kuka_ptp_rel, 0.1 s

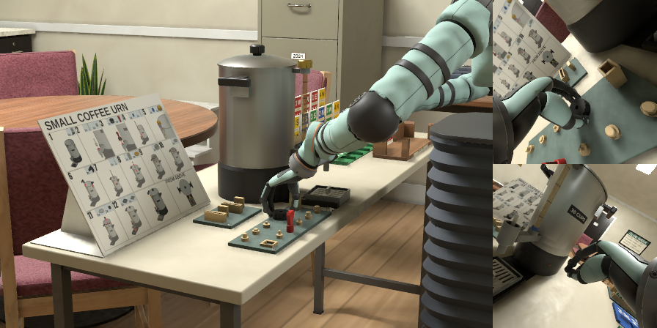R joints 23 45 -53 114 -3 -45 92, 451 -94 132, 38 38 -84, 86 18 47, 0, tips 11 39 103, 20 39 102, 2 42 103. L joints 29 51 -58 100 31 -68 92, 452 244 23, 0 0 -100, -100 -10 0, 33, tips 13 -17 105, 20 -62 105, 6 -63 106. Torso joints 310. Base. Camera -286 1744 548, 47 -85 -24, -88 -48 0

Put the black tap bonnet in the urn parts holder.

L: GRIP(37.3)
L: SET_thumb({thumb_x -0.1, thumb_y 1.5, thumb_z 0.0})
L: SET_index({index_x 0.1, index_y -1.1, index_z 0.1})
L: SET_middle({middle_x 0.0, middle_y -1.1, middle_z 0.1})
